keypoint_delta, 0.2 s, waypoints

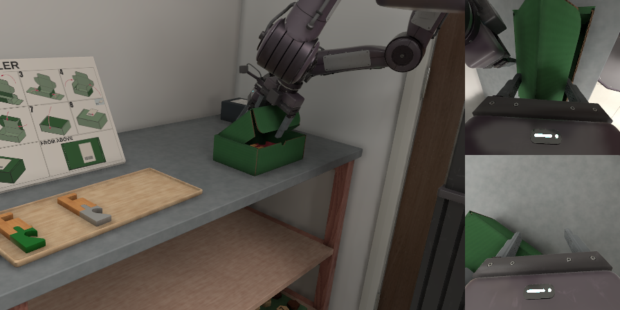R 50 343 1323, -50 87 3, 5 0 100, 90. L 123 303 1191, -30 91 28, 68 41 -61, 86. Base. Camera 422, 2 32 95, 100 -8 0

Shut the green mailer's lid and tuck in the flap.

R500501499500499496499500505 L486505512529496472528532475 B500500500
